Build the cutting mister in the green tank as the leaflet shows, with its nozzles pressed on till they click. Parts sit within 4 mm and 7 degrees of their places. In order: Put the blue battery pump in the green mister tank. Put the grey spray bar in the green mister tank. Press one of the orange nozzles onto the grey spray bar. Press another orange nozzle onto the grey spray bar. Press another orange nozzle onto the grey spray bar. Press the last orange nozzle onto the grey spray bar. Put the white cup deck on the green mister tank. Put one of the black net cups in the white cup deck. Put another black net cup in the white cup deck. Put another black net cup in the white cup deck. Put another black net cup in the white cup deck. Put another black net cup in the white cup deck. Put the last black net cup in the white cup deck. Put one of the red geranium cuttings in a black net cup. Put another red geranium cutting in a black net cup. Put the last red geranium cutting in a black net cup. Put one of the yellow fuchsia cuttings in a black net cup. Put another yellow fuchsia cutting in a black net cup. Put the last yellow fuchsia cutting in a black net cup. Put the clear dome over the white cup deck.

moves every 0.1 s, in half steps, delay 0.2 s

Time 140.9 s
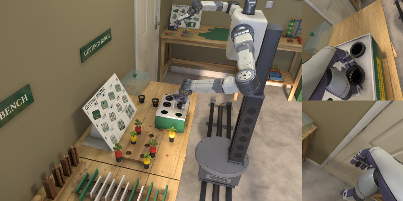C533 R562646753500600500403500526065t515507625i521587625m504587625r488588622l473588609e665604771 L548711566499600501517502401043t515482624i524424625m506424625r490457556l478458551e611632498

L500502500
hold
hold
Lt500494499i500504499m500503499
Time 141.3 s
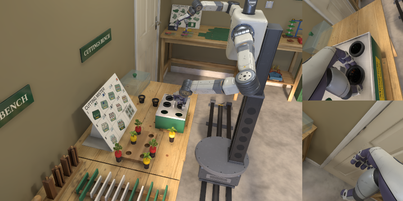C533 R562647753500600500403500526065t515507625i521587625m504587625r488588622l473588609e665604771 L548712566499600501517501401044t515482625i523424626m506424625r490457556l478458551e611632499

Lt499500500i500501500m500500501
Lt500502500i500498500m500498500
Lt500504500i500496500m500496500
Lt500506500i500494500m500494499r500501502l500501501
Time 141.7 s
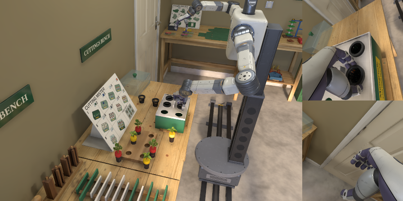C533 R562647753500600500403500526065t515507625i521587625m504587625r488588622l473588609e665604771 L548712567499600501517501401046t515483624i523422626m506422626r490457556l478458551e611632499

Lt500506500r500500504l501503503
Lt500506500i500499500m500499500r500501503l500501504
Lr500502506l500501503
L500486498l501501505
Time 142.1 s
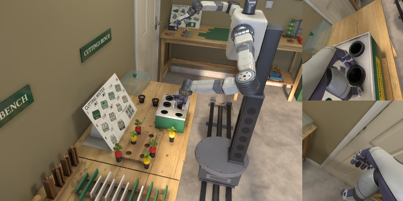C533 R562646753500600500403500526065t515507625i521587625m504587625r488588622l473588609e665604771 L548712566499600501517501401056t515488624i523417626m506417625r490458559l478460553e611632499

L500460498r500499503
L486444512500498500500i500499500m501499500r500500502l501500504
L463448531500494500500t500499500r500500502l500500502
L441466549500490500500e467556523
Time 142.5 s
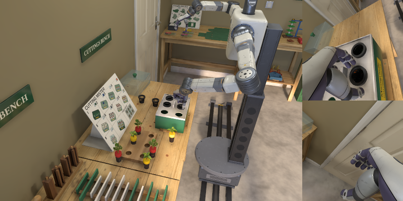C533 R562646753500600500403500526065t515507625i521587625m504587625r488588622l473588609e665604771 L548706567499600501517501402058t515491624i523418626m506418625r490459564l479461559e610627497

L425490558500488498500m500499500r500501501e463604545
L414506568500486498500e451614561
L410510572500486500500
L412508572500486502500
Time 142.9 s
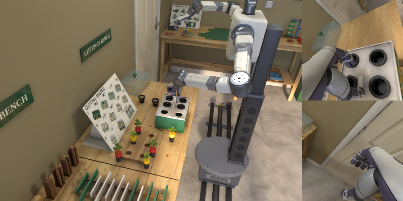C533 R562646753500600500403500526065t515507625i521587625m504587625r488588622l473588609e665604771 L534703578500600501525501403058t515490624i523417626m507417625r490460566l479461560e602643505

L414508570500488500500
L414508570500486500500
L414510570500486500500
L414510570500486502500
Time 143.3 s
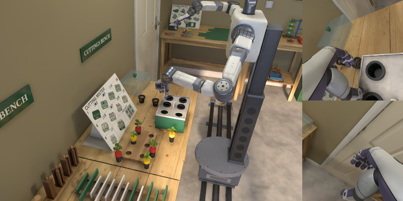C533 R562646753500600500403500526065t515507625i521587625m504587625r488588622l473588609e665604771 L517705592500600501534501406058t515490624i523417626m507417625r490460566l479461560e588656521

L414510570500486502500
L414510570500486502500
L414510570500486502500
L419522564500488502500
